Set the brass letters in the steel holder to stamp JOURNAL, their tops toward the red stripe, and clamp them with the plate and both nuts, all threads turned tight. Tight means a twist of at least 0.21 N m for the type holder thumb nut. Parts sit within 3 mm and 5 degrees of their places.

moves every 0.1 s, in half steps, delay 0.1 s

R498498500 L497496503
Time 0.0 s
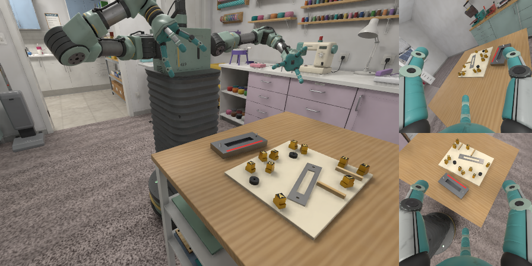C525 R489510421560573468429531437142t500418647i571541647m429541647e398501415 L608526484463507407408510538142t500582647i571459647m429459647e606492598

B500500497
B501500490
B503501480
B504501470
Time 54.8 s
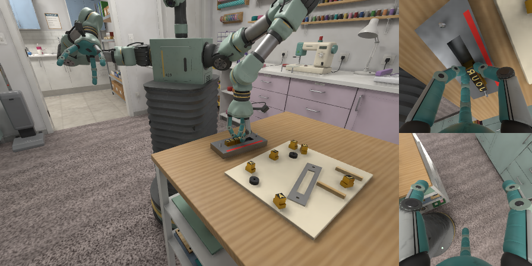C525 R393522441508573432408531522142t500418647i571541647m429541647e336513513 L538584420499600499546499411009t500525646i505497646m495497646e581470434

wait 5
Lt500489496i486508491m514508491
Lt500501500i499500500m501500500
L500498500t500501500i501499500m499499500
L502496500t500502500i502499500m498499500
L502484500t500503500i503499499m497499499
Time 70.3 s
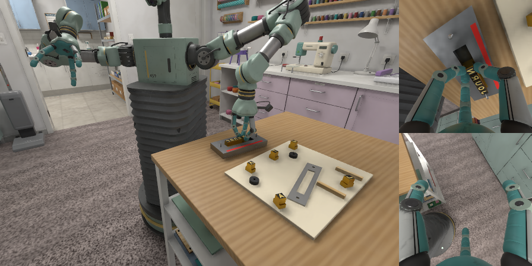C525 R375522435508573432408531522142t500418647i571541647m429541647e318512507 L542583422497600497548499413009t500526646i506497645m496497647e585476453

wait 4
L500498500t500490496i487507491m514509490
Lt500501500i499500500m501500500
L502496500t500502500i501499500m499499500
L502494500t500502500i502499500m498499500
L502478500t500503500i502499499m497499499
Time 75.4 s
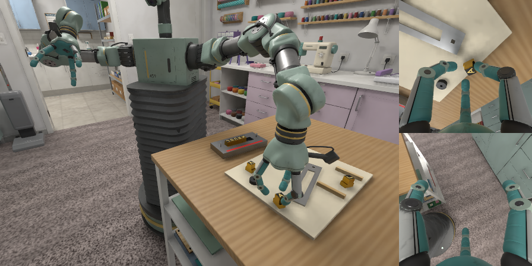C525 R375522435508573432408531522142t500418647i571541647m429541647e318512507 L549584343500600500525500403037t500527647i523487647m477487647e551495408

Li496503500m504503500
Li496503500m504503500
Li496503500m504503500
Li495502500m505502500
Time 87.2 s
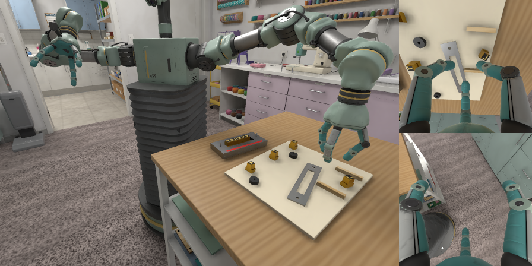C525 R375522435508573432408531522142t500418647i571541647m429541647e318512507 L595570364500600501596500472048t500532647i527484647m472484646e576488430

L532520460498416498500
L521534475498444498500
L510532490498472500500
L504520499
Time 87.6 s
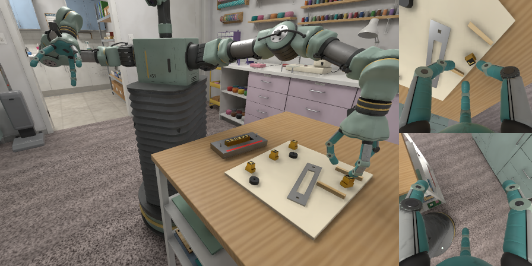C525 R375522435508573432408531522142t500418647i571541647m429541647e318512507 L600575357500600500598500522048t500532647i527484647m472484646e569499418

L501506504
hold
hold
L498496502
hold
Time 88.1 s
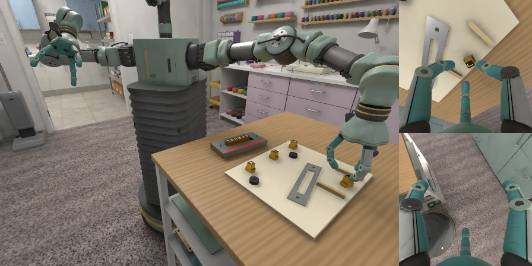C525 R375522435508573432408531522142t500418647i571541647m429541647e318512507 L601577357500600500597500524048t500532647i527484647m472484646e568502417

hold
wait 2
L497496505
L497494505
hold
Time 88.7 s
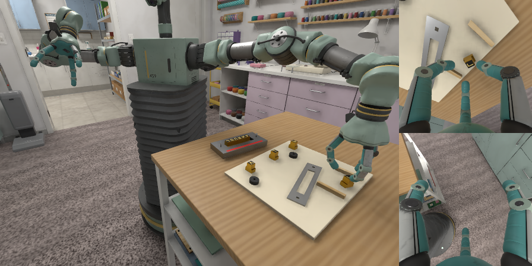C525 R375522435508573432408531522142t500418647i571541647m429541647e318512507 L601577357500600500597500524048t500532647i527484647m472484646e568502417

hold
L497496505
hold
hold
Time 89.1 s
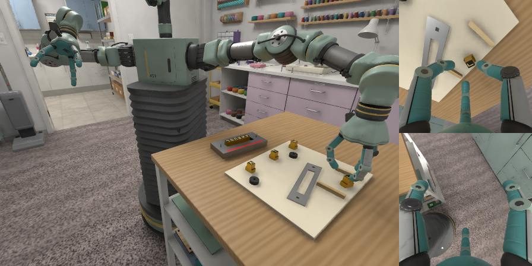C525 R375522435508573432408531522142t500418647i571541647m429541647e318512507 L601577357500600500597500524048t500532647i527484647m472484646e568502418

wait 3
L497510505
L497522507502500498500e490510490
L497520507e488508490
Le490504492
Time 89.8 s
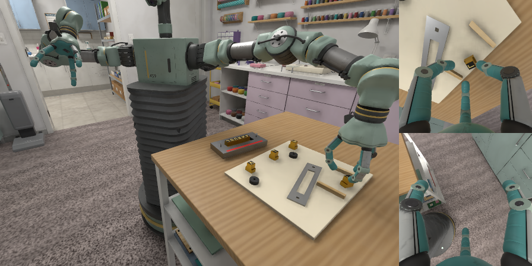C525 R375522435508573432408531522142t500418647i571541647m429541647e318512507 L600579357500600500597500524048t500532647i527484647m472484646e568502417

hold
hold
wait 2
R498500502 L498494502
R498508502e500512498 Le496506499
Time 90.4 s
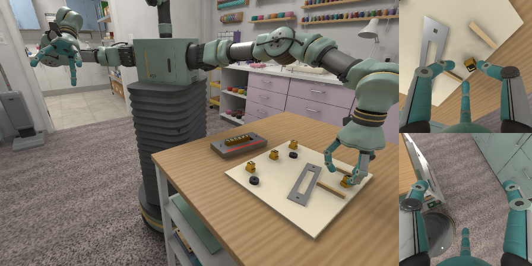C525 R375522435508573432408531522142t500418647i571541647m429541647e318512507 L600580357501600500597499524048t500532647i527484647m472484646e567503417

R499518504e500522498 Le496510501
R499528504e500532498 L499496504e497514503
R498532502e500536498 Le494516501
R498534502e500538498 Le494518501
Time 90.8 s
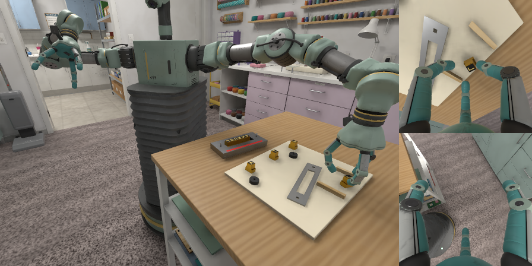C525 R375525435508573432408531522142t500418647i571541647m429541647e318516507 L601580357501600500597499524048t500532647i527484647m472484646e567504417

R498534502e502538498 Le494520501
R498528502e502532498 Le496520501
R498518502e502524498 L499498504e496516499
L499496504e496510501
